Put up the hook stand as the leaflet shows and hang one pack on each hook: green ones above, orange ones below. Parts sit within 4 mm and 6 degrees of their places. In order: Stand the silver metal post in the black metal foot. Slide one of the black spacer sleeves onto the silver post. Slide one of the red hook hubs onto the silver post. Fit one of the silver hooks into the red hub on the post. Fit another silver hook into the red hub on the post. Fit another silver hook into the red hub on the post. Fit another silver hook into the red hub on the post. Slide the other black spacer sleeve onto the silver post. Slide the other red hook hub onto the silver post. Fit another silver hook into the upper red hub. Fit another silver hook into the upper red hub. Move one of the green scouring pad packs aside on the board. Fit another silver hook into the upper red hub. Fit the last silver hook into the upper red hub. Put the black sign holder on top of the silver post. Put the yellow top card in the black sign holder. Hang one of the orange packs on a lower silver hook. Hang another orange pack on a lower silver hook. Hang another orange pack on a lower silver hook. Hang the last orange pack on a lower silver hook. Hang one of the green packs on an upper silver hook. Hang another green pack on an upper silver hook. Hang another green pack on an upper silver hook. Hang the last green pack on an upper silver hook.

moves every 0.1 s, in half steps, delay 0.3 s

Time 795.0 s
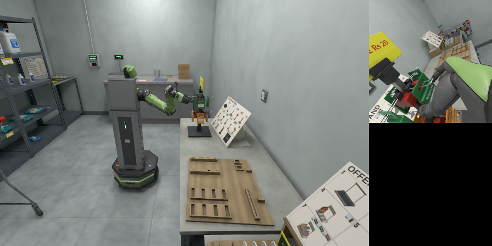C525 R518608604594535502502500400042t515507625i515584626m506543565r490541557e469653668

Rm500500503
R497498500
R490496499500502500500r500500501
R480492499
R469488500499504502500
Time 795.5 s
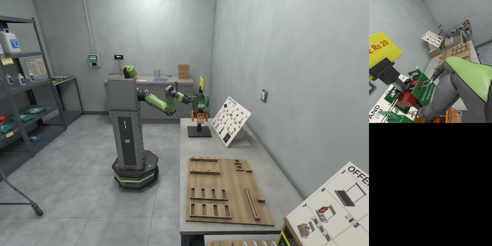C525 R518608604594535502502500400048t515504625i515589626m506543573r490540565e469653668

R462486499499506502500
R456484500499508502500
R455482501497508500500
R465486502497506500500
R477490502499504502500
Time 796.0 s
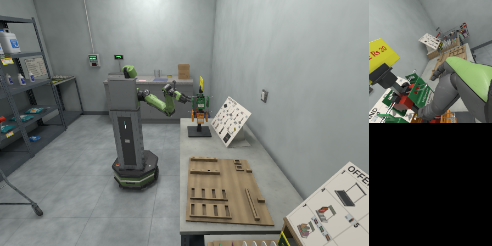C525 R512605604594535498498499400048t515504625i515589626m506543574r490540566e467653666

hold
R496500499
hold
R500500500
R497500500
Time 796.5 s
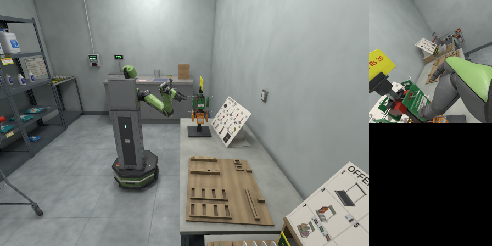C525 R504602604593536493494498400048t515504625i515589626m506543574r490540566e464653663

R479500500500504500500
R457500501499506502500
R438498500499510502500
R426498498499514502500
R422498497497516503500
R422498497496516505500
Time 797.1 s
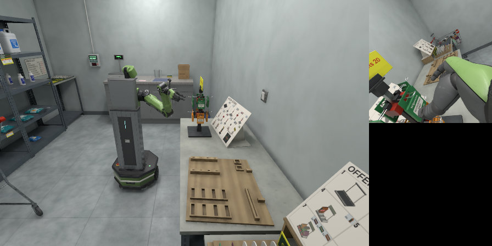C525 R499603604593536491491497400048t515504625i515589626m506543574r490540566e463654661

R422498497498516506500
R424500497499516504500
R442500498496514499500
R463500500494510495500
R483502501495504496500
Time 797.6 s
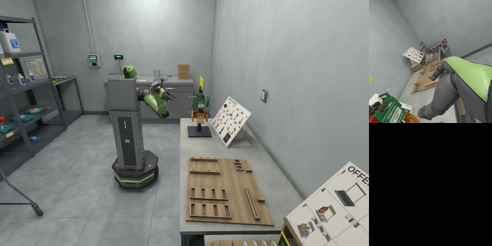C525 R478602602589539477477494403048t515504625i515589626m506543574r490540566e453656654

hold
hold
hold
hold
hold
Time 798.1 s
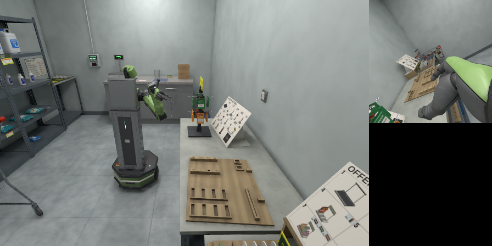C525 R469602602588536469470491405048t515504625i515589626m506543574r490540566e449659652

hold
hold
hold
hold
hold
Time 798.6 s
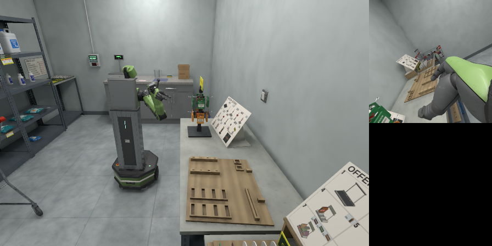C525 R469602602588536469470491405048t515504625i515589626m506543574r490540566e449659652

hold
